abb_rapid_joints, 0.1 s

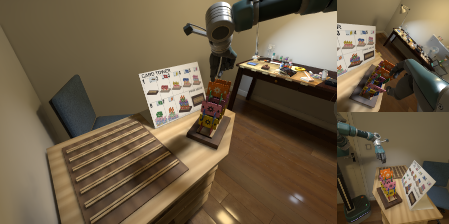R joints 33 120 -43 119 71 -90 117, 283 -571 329, -1 -7 -100, -24 -97 7, 31, tips 15 24 124, 24 70 126, 6 70 125, -10 40 66, -21 39 60. Torso joints 764. Base. Camera 253 30 544, 29 -78 -56, -93 -36 2
MoveAbsJ [33.0,120.2,-43.4,119.0,71.0,-89.6,117.1], vmax, fine, tool0;
g_MoveTo 30.8;
Set_thumb [14.8,23.8,124.2];
Set_index [24.0,69.5,125.6];
Set_middle [6.1,69.6,125.2];
Set_ring [-9.8,40.2,66.1];
Set_little [-21.5,39.2,59.6];
Set_torso [763.9];
Set_base [0.0,0.0,0.0];

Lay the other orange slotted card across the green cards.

Stop;
